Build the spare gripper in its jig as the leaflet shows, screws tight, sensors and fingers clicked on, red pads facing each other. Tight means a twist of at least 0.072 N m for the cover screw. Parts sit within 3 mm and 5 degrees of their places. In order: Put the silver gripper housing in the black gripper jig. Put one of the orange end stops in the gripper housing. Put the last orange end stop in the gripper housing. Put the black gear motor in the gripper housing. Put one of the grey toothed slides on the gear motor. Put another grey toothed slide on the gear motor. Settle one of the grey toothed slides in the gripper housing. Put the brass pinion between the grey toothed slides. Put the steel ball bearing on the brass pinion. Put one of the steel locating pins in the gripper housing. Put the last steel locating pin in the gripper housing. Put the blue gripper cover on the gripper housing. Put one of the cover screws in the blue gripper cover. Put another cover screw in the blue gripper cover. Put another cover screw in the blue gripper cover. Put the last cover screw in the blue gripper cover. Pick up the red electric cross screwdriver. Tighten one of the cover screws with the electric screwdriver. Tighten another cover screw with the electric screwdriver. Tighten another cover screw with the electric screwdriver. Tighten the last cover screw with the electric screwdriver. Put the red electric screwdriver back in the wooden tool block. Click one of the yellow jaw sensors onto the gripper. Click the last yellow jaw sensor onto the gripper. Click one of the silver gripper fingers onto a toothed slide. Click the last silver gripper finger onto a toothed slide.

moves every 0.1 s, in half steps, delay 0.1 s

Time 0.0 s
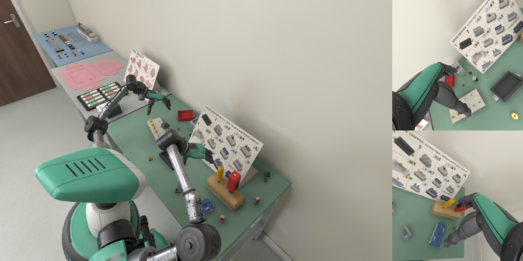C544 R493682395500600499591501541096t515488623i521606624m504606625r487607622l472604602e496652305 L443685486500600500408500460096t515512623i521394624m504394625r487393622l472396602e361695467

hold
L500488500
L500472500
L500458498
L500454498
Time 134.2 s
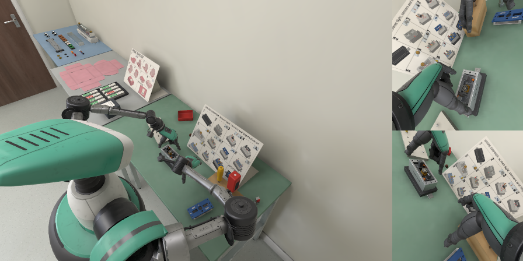C544 R484725412500600500537500593096t515488623i521606624m504606625r487607622l472604602e526655323 L457730458489599497401489509070t515512623i515397625m507457574r490459566l478461559e361651449

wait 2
Li500501500
L500492500t500494502i500506501
L500484500t500489501i500511500
L498476502t500489501
L494474508502500498500t500489500i500504498
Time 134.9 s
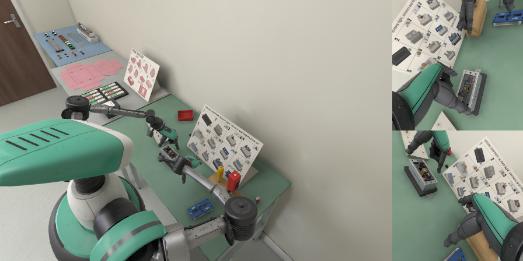C544 R484725412500600500537500593096t515488623i521606624m504606625r487607622l472604602e526655323 L457728458489599497401489509057t515504625i515408627m507457574r490459566l478461559e360651449

L488478520t500489500i500506499
L482486530500500498500t500488500i500511500
L478492540500500496500t500489500i500513500
L472498546t500490500i500512500
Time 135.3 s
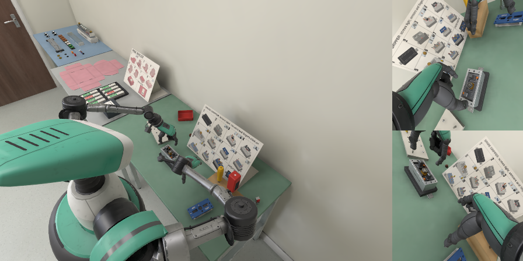C544 R484725412500600500537500593096t515488623i521606624m504606625r487607622l472604602e526655323 L455724462490600498401491509041t515492625i515415625m507457574r490459566l478461559e358650448

L470500550500500496500t500490500i500512500
L471500552t500491500i500512500
L471502554502500496500t500491500i500511500
L471506552t500490500i500505500
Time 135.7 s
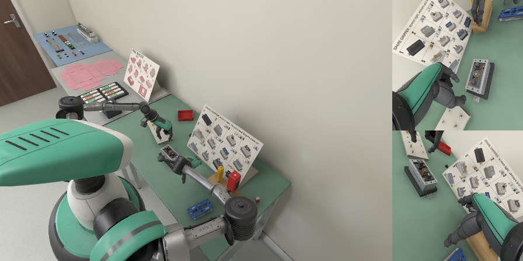C544 R484725412500600500537500593096t515488623i521606624m504606625r487607622l472604602e526655323 L449724474494600498401494509019t515479625i515433625m507457574r490459566l478461559e354650447

L470512550502500496500t500495500i500501500
L472518546t501496499i501506499m500500499r500500499l501500499
L476524542502500498500t500498500i500502500m499500500r500501500l501500500
L480530536502500498500t500498500
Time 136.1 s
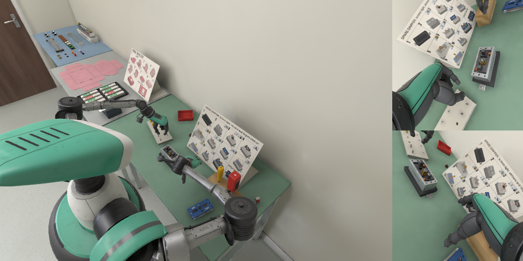C544 R484725412500600500537500593096t515488623i521606624m504606625r487607622l472604602e526655323 L443726484496600499400496509010t515472625i516437625m507457574r490459566l478461559e354651446

L482532530500500496500t500494499i500503499m500500499r500500499l500500499
L484532524t500499500i499500500m501500500r500500501l500500501
L486530522502500498500t500496499i500504499m500500499r500499500l500501500
L488528520t500500501i500498501m500500501r500500501l500500501
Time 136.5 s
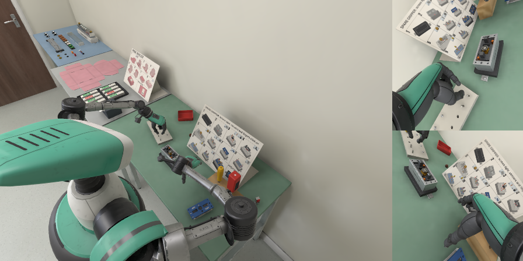C544 R484725412500600500537500593096t515488623i521606624m504606625r487607622l472604602e526655323 L440733490498600499400498509004t515468624i516441625m506457573r490460565l479461559e356653447

L490526514
L494524510
L496522504500500498500e512500506
L498518502e508500504
